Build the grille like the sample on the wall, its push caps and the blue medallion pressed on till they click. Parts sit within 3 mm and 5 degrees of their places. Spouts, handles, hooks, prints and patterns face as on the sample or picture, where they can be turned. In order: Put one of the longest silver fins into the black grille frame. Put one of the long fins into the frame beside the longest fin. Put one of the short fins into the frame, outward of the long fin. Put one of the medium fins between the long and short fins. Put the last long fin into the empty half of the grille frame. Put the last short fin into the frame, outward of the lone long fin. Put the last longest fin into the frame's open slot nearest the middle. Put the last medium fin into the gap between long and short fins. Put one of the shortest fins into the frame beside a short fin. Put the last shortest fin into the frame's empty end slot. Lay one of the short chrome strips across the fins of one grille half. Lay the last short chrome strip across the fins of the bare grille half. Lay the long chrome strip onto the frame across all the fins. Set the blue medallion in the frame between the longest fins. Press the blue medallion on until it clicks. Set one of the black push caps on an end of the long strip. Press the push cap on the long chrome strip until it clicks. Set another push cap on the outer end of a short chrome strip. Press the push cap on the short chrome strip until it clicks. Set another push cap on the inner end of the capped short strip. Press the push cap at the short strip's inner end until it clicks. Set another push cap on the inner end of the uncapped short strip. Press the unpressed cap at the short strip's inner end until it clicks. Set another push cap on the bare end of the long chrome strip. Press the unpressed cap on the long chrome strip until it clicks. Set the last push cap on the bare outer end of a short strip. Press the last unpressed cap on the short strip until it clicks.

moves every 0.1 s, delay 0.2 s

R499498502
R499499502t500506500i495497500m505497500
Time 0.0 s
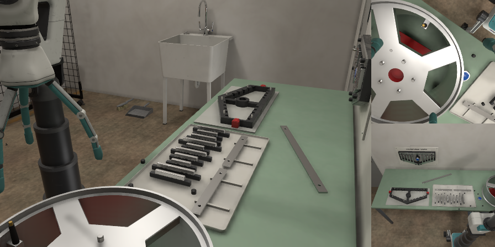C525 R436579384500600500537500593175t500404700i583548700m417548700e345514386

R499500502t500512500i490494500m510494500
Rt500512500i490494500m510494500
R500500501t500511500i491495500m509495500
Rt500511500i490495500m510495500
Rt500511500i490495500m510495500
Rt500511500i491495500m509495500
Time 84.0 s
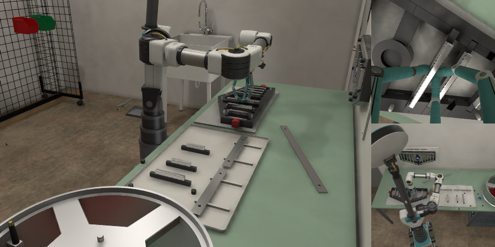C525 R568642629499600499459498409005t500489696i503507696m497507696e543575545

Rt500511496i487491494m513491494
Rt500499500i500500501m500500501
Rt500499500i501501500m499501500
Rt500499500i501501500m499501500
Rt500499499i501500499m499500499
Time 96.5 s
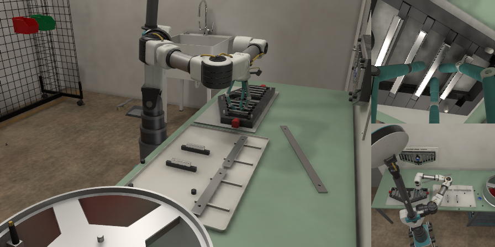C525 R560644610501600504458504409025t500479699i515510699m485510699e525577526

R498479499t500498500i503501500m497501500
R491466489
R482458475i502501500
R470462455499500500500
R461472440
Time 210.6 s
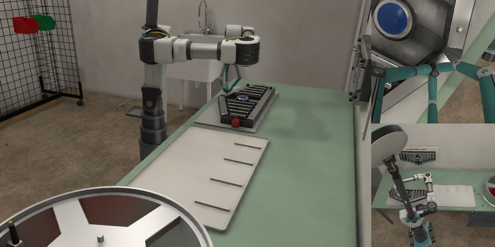C525 R553640666496600502408496540011t500490697i512505698m488505698e557571576

Rt500499500i501501500m499501500
Rt500498500i501501500m499501500
Rt500498500i501501500m499501500
Rm499501500
hold
R499498501t500497501i501501500m499502500
R497490502499500498500t500496501i501502500m498502500
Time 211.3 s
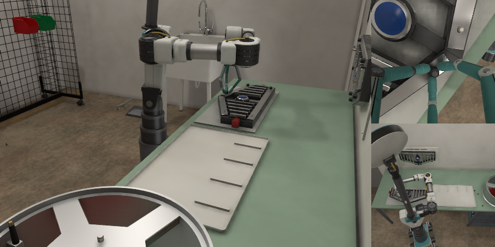C525 R553642666496600502408495540017t500487698i514507699m486507699e557572576

R495483502498500496500t500498502i499501501m502500501
R495483503498500495500t500502501i497499501m503499501
hold
Rt500505500i496498500m505498500
Rt500504500i495498500m505497500
Rt500504500i495498500m505497500
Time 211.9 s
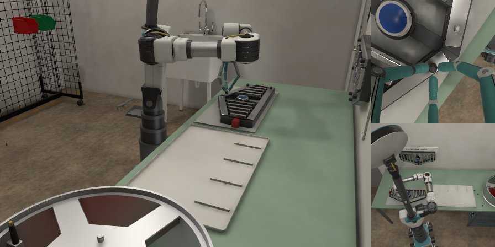C525 R552637666500600500408500540015t500487699i512507700m488507700e557568578

Rt500505500i496497500m505497500
Ri496497500m505497500
Rt500504500i496497500m505497500
Rt500501499i499499499m502499499
R499500501t500506498i493496497m508495497
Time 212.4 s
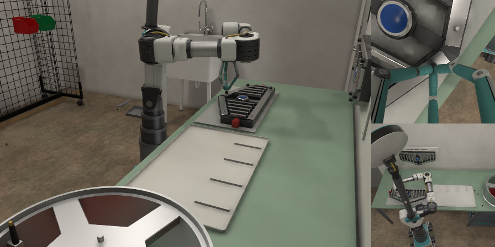C525 R552637666500600500408500540000t500493700i506503700m495503700e557568578

R499505501m507496497
R499511501
R499516501i494497498
R499518500
R500518500t500507498i490495497m510494496
Ri490495497
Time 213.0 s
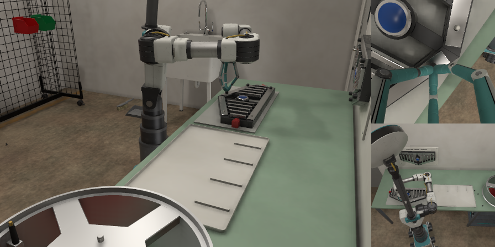C525 R552639667501600500408500540000t500494699i506503699m495503700e557569578

hold
hold
R500505500
R500494500
R499484499
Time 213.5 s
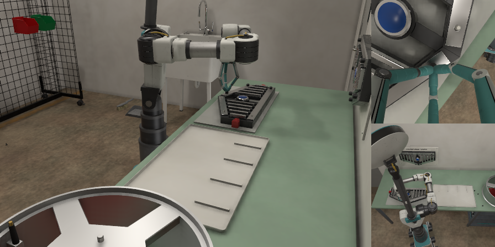C525 R552639667501600501408501540000t500494699i506503699m495503699e557569578

R497475494500498500500
R491470474500495500500t500502498i496497497m505497497
R484474451500491500500t500493500i505503499m495502499
R479482428500488500500t500487500i511506500m489506500
R475489415500486500500t500488501m489506500
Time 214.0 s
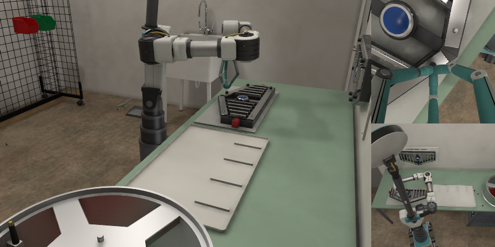C525 R551633663500600500407500537000t500494699i505503699m496503700e555565572

R473495410499485500500i507504501e452504410
R473498408499485501500m497502500e441506410
R474499408499485501500e429506411
R475499408499485501500
R479499407499484500500
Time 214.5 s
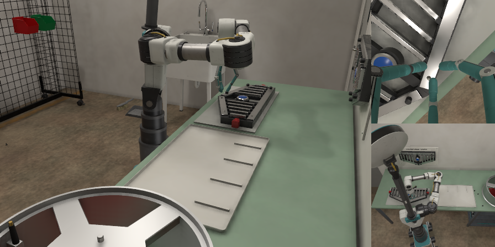C525 R543629630501600501402501520024t500481700i516509700m484509699e537566538

R483499407499484500500
R484499406499484500500
R482499406498485501500
R476499407498485500500
R469499410498485500500
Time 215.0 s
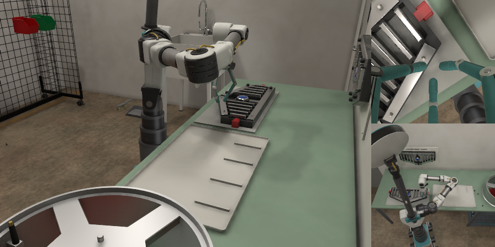C525 R536629594500600501400500499024t500481700i516509700m484509699e499571510

R463499411499484500500
R461499412499484500500
R463499411499484500500e385502509
R466498410499484500500e402503517
R469498409499484500500e416506520
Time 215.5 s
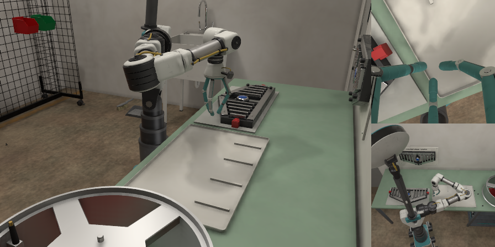C525 R525629558500600501402500479024t500481700i516509700m484509699e452571504

R471499409499484500500
R472499408499484500500
R472499408499485500500e459502517
R473499407499485500500e468501514
R473499407499484500500e479501510
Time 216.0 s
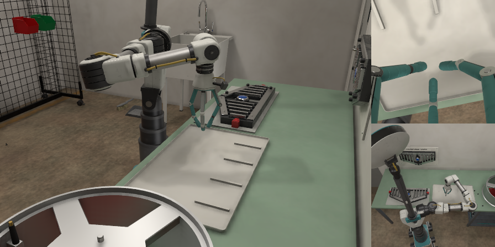C525 R514629523500600501409501459024t500481700i516509700m484509699e426572511

R472499407498484500500e488500506
R472498408498484500500e496499502
R472498408498484500500e504498498
R473499408499484500500e511498495
R473499408499484500500e519497491
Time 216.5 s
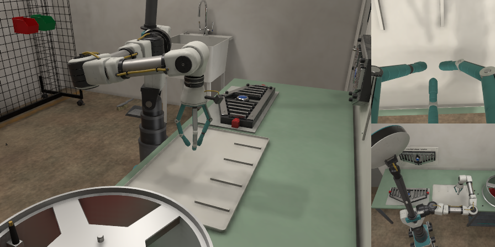C525 R504629486500600501419501442024t500481700i516509700m484509699e420572513

R474499408499484500500e526497489
R473498408498484500500e537496484
R474499409498484500500e546496483
R476504414498485500500e554497482
R478509421498486500500
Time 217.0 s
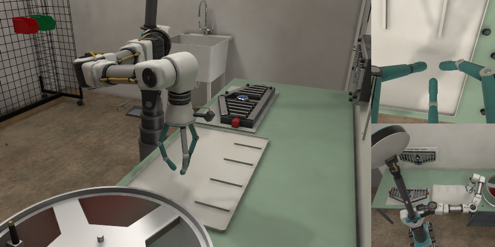C525 R496629454500600501431501428024t500481700i516509700m484509699e427571510

R481520435498488500500
R486534452498489501500
R491541470498492501500
R495538485
R497527494
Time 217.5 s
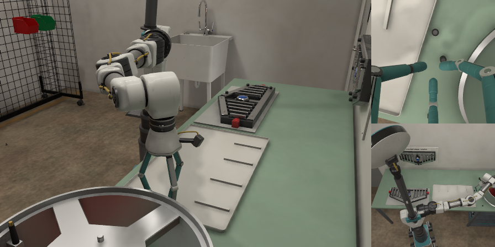C525 R487636423501600501446502416024t500481700i516509700m484509699e450571504

hold
hold
hold
hold
hold
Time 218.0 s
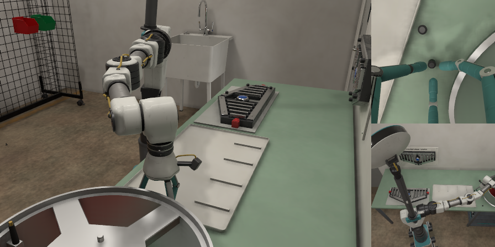C525 R486646419500600500448500414024t500481700i516509700m484509699e452572504

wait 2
R500498504
R500498505
R500498506
hold
R499498504
hold
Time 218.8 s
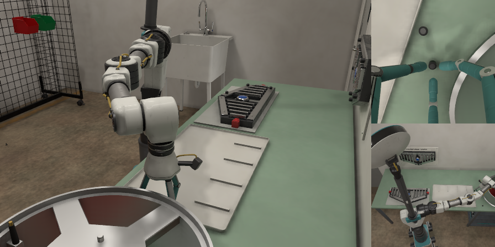C525 R487646420500600500448500414024t500481700i516509700m484509699e451572504

hold
R500503503500499500500
R499509502
R500514502
R500516502
R499514503
R499511503t500503500i497499500m502499500
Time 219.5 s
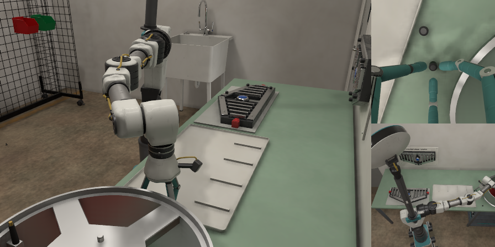C525 R487649420500600500449500414024t500481700i516509700m484509699e451572504

R499506503t500505500i495498500m504497500
Rt500505500
R499500504t500505500i496497500m504497500
Rt500505500i496497500m504498500
Rt500501500i499499500m501499500
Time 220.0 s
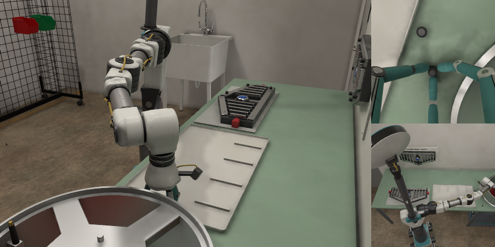C525 R487653420500600500449500414015t500486700i512507700m487507699e451573504

Rt500505498i493496497m506496497
Rt500508496i488493495m512493495
R499497503t500511496i486492494m514492494
R499489503
R499477504
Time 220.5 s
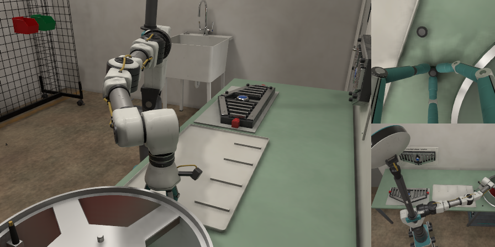C525 R487653420500600500449500414012t500488699i510506699m489506699e451573504

R501457506
R502442512
R506442527e482494503
R509450543e468499506
R513464560
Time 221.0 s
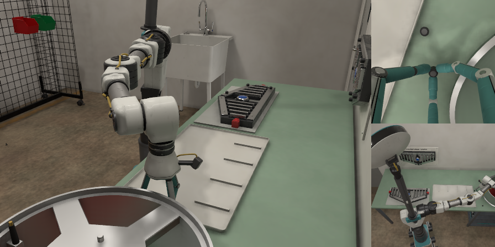C525 R487641421500600500449500414011t500489699i510506699m489506699e448570504

R516477574
R520488584
R522494590e459503515
R522498593e467505513
R523499593e474506511
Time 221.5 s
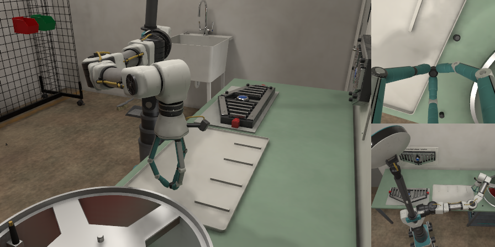C525 R493629445500600498449498414011t500489699i510506699m489506699e428570510

R523500594e481505509
R523500593e486503507
R523500593e492503504
R523499593e498502501
R523499593e506503497
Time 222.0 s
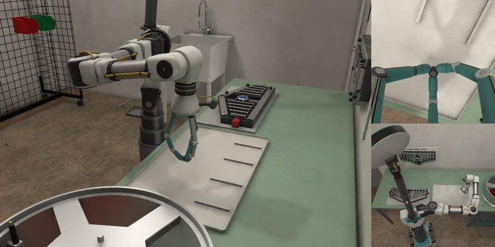C525 R501629476500600498449498414011t500489699i510506699m489506699e420572513

R523499592e512502494
R523499592e519500491
R523499592e526501487
R522499592
R523499591
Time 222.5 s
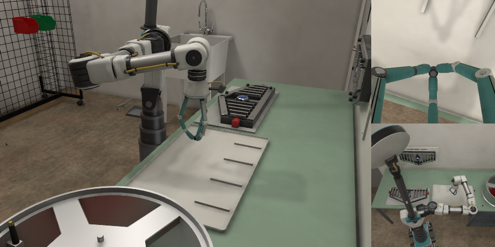C525 R511629515500600499449499414011t500489699i510506699m489506699e424572511

R525499590
R529499589
R534499587
R539499585t500509497i486493494m514493494
R539499585
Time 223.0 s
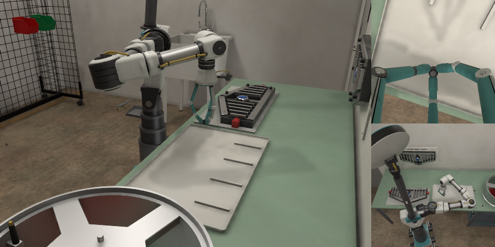C525 R521629549500600499449499414011t500489699i510506699m489506699e450571504

R537499586e611499509
R530499589
R522498591
R513498593
R505499594
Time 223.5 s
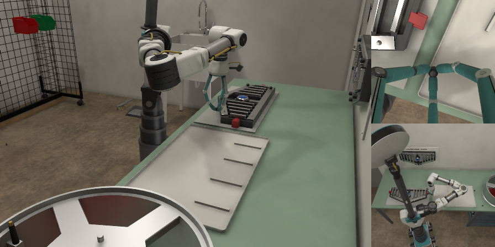C525 R535629581500600499449499414011t500489699i509506699m489506699e495570509

R502499594e594493560
R504499594e588492570
R509500593e579491575
R514502592
R516508584
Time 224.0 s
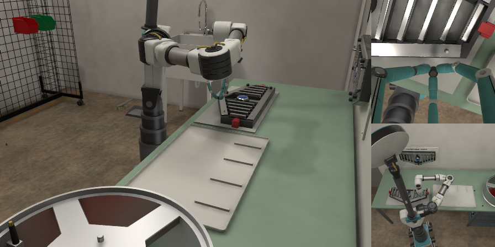C525 R538629617500600499449499414011t500489699i509506699m489506699e534567534

R516514573
R512520555
R507522535
R503519518
hold
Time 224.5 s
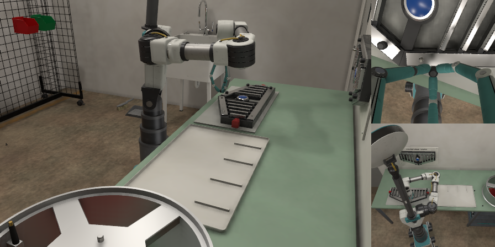C525 R544634646499600499449499414011t500489699i509506699m489506699e551569560

hold
R499501502
hold
hold
hold
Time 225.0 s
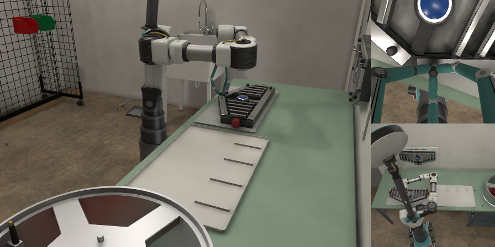C525 R544638648500600500449500414011t500489699i509506699m489506699e552571561

hold
R499500499
Ri487492494m515494495
hold
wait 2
R500502501502500500500
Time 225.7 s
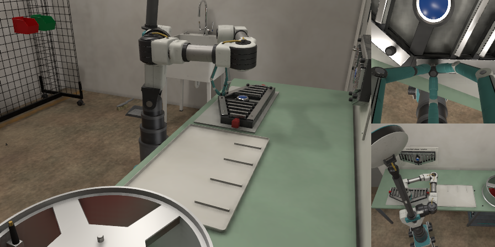C525 R544638648500600500449500414011t500489699i510506699m490507699e551571560

R501504501504500501500
R501506500i486493494m513493495
R500506500
R499506501
R499506502t500506498i489494496m510494496
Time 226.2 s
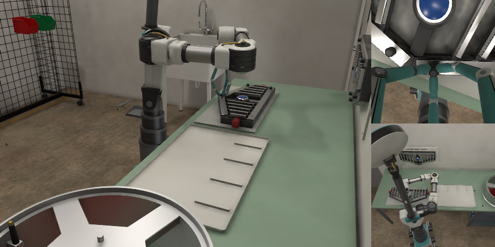C525 R545640648499600503449502414011t500489699i510506699m490507699e550573558

R499505501t500502499i496498499m504498499
R499503501t500499500i501500500m500501500
Rt500499500i501501500m499501500
Rt500498500i502501500m499501500
Rt500498500i502501500m498501500
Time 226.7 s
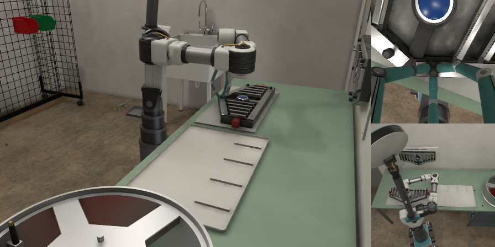C525 R544642648499600503449502414014t500487699i511507699m488507699e550574558

Rt500496500i503502500m497502500
Ri503502500
Rt500497500m498501500
Rt500498500i502501500
R499498501m499500500
